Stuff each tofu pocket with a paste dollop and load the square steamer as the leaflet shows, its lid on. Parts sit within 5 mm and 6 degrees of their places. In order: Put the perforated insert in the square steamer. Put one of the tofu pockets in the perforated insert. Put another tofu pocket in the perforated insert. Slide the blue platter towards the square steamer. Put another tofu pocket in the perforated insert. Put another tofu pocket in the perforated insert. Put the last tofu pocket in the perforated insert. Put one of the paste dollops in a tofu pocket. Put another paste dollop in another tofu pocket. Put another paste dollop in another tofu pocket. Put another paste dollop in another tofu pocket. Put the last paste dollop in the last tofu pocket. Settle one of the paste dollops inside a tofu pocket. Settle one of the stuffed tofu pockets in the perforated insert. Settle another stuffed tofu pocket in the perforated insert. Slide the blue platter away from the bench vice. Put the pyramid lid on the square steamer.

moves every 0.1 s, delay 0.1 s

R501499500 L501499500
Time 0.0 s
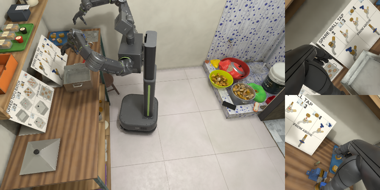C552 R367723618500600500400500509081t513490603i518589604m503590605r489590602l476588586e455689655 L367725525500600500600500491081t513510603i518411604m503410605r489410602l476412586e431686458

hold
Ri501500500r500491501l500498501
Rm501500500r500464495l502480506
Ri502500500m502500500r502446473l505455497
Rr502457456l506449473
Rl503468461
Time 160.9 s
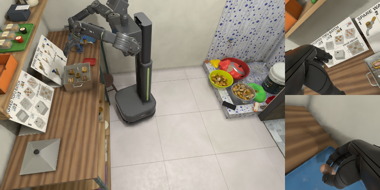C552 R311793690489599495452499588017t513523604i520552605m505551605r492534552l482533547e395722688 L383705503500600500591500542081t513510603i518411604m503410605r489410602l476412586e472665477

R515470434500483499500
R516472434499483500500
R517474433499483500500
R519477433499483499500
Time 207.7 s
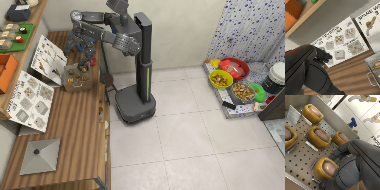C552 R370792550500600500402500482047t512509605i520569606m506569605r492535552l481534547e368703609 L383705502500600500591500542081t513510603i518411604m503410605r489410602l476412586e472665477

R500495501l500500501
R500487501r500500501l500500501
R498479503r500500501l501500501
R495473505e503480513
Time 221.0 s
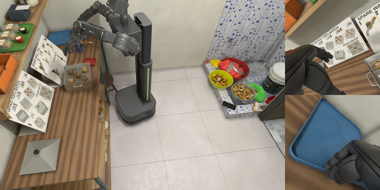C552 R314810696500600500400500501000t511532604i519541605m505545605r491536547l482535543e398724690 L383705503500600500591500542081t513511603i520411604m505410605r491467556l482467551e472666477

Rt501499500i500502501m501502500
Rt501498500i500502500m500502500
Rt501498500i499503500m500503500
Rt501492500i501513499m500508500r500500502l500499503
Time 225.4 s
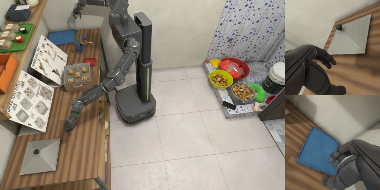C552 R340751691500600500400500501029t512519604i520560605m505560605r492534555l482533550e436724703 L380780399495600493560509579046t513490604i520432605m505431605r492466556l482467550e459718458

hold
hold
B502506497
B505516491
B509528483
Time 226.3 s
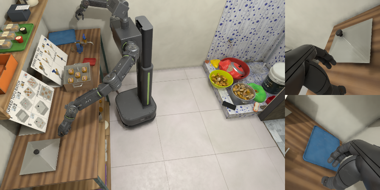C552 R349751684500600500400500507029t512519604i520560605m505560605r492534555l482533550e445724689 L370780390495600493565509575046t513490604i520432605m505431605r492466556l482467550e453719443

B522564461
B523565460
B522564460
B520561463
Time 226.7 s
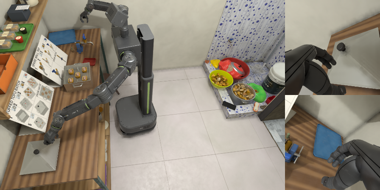C552 R363751670500600500402500518029t512519604i520560605m505560605r492534555l482533550e459724665 L352780376494600494573509568046t513490604i520432605m505431605r492466556l482467550e439718420

B518555466
B516548471
B513539476
B509529483
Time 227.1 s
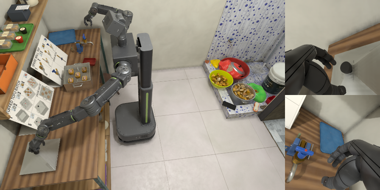C552 R374751656500600500404500528029t512519604i520560605m505560605r492534555l482533550e469724642 L334781364493600495580508560046t513490604i520432605m505431605r492466556l482467550e425718400

B505517490
hold
hold
hold
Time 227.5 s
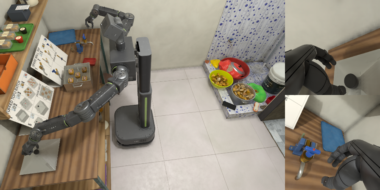C552 R378751651500600500405500531029t512519604i520560605m505560605r492534555l482533550e472724634 L327781361493600495582508557046t513490604i520432605m505431605r492466556l482467550e420718393

hold
hold
hold
hold
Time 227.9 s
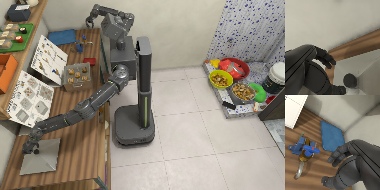C552 R378751652500600500405500531029t512519604i520560605m505560605r492534555l482533550e472724634 L327780362493600495582509557046t513490604i520432605m505431605r492466556l482467550e420718394

hold
L501506502
L499515503
L499524504500501501500
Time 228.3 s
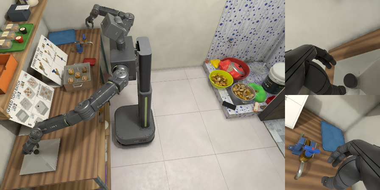C552 R378751652500600500405500531029t512519604i520560605m505560605r492534555l482533550e472724634 L327780362493600495581509557046t513490604i520432605m505431605r492466556l482467550e420718394

L499528504
L500526503
L501520501
L501512500
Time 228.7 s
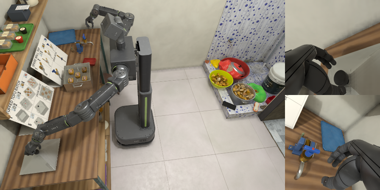C552 R377751652500600500405500531029t512519604i520560605m505560605r492534555l482533550e472724634 L327789363493600495582509557046t513490604i520432605m505431605r492466556l482467550e419723395

L501506500
hold
Lt500496500i500503500m500502500
Lt500494500i500505500m500504500
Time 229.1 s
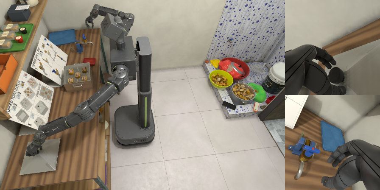C552 R378751652500600500405500531029t512519604i520560605m505560605r492534555l482533550e472724634 L327792363492600495582509557046t513490604i520432605m505431605r492466556l482467550e418725396

Li500505500m500504500
Lt500496500i500505500m500504500
Lt500496500i500505500m500504500
Li500505500m500504500
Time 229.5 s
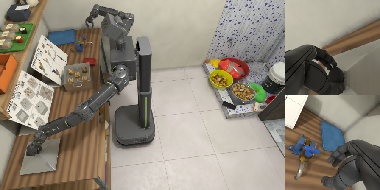C552 R378751652500600500405500531029t512519604i520560605m505560605r492534555l482533550e472724634 L327792363492600495582509557035t513484604i520437605m505436605r492466556l482467550e418725396

Lt500497500i500505500m500504500
Lt500496500i500505500m500504500
Li500501500m500504501
Lt500501500m500504500
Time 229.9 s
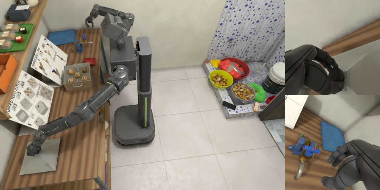C552 R377751652500600500405500531029t512519604i520560605m505560605r492534555l482533550e472724634 L327792363492600495582509557027t513481605i520442606m505441605r492466556l482467550e418725396

Lt500496499i500504499m500501499r500500499l500500499
Lt501487497i499509498m500505498r500500498l500500498
Lt501483496i499510498m500506498r500500497l501500498
Lm500506498l501500498
Lt501483496i499510498m500507498r500500498l501499498
Li498510497r500500498l501500498
Lt502483495r500500498l500500498
Lt502482495i498511497r500500498l500500498
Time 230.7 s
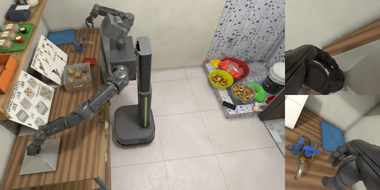C552 R378751652500600500405500531029t512519604i520560605m505560605r492534555l482533550e472724634 L327792363492600495582509557024t513480604i520443606m505442605r492467552l483467546e418725396

Lm500508497r500500498l500500498
Lr500500498
Lt502481495r500500498l500499498
L501496500t502480494r500499498
L501489500
L501479501i498512497m499509497l500499499
L502468502t502478493i498513496m499510496r500499499
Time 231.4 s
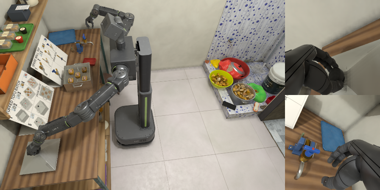C552 R377751652500600500405500531029t512519604i520560605m505560605r492534555l482533550e472724634 L327792363493600495582509557024t513479604i520443606m506442605r492466548l482466543e418724396

Re500500500 L504458504500501500500e510477492
L507449506500502500500e514474489
L510444511501504500500m500509497r499499499e519472487
L513443516501506500500e524474486
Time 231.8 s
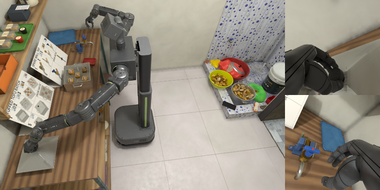C552 R378751652500600500405500531029t512519604i520560605m505560605r492534555l482533550e472724634 L327780364492600495582509556024t513480605i520444606m505443605r492465547l482465543e421718393

L518446523501509500500e529476485
L524452530501512500500e534480484
L530462538501515500500
L534474544501517500500
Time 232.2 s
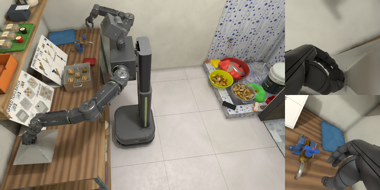C552 R377751652500600500405500531029t512519604i520560605m505560605r492534555l482533550e472724634 L332762370492600496587509549024t513480605i520444606m505443605r491464547l482465543e431709388

L534484550501518499500
L531489553501518499500
L526492556501517499500
L523494559501516500500
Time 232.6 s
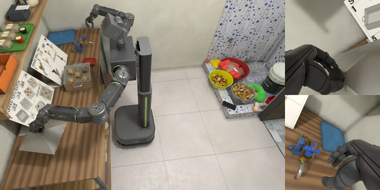C552 R378751652500600500405500531029t512519604i520560605m505560605r492534555l482533550e472724634 L343755385491600498595509531024t513480605i520444606m505443605r491464547l482465543e443709382

L519495560501516500500e508498498
L516495561501516500500e500494501
L513495562501515499500
L511496563500514499500
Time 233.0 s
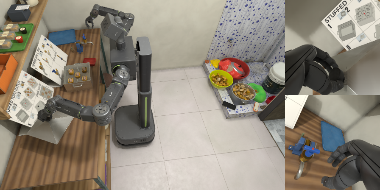C552 R377751652500600500405500531029t512519604i520560605m505560605r492534555l482533550e472724634 L349754405490600499599510514024t513480605i520444606m505443605r491464547l482465543e447709381

L509497563500514500500
L507497563500513500500
L505497562501513500500
L504497562501513500500e472486514
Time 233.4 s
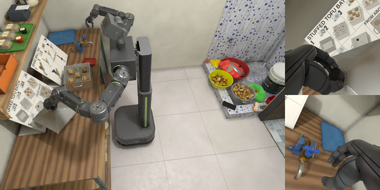C552 R377751652500600500405500531029t512519604i520560605m505560605r492534555l482533550e472724634 L352753425491600500600509498024t513480605i520444606m505443605r491464547l482465543e443706383

L504498562500513500500
L504498562500512500500
L504498562500512500500
L504499562500513500500
